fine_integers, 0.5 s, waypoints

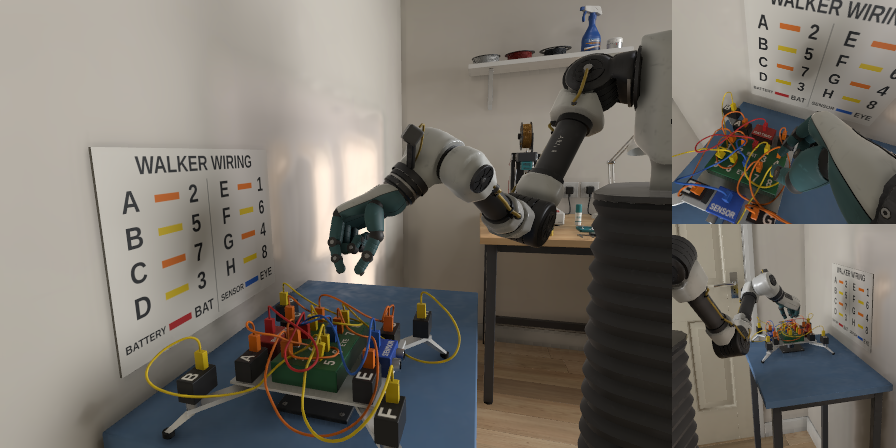R 605 -385 167, 47 15 -87, 36 -93 3, 5, tips 15 33 124, 15 61 125, 6 44 74, -10 40 66, -21 39 59. Base. Camera 1046 -20 324, -74 -65 -16, -66 75 -4
60491,-38522,16723,-29224,-5611,-7826,478,1533,3259,12417,1545,6095,12528,649,4380,7445,-992,4013,6624,-2139,3944,5945,0,0,0

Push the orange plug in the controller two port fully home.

68147,-40302,15101,-28767,-5429,-8248,507,1476,3201,12443,1542,6153,12588,643,4362,7372,-999,4006,6553,-2122,3945,5967,-1,-1,5
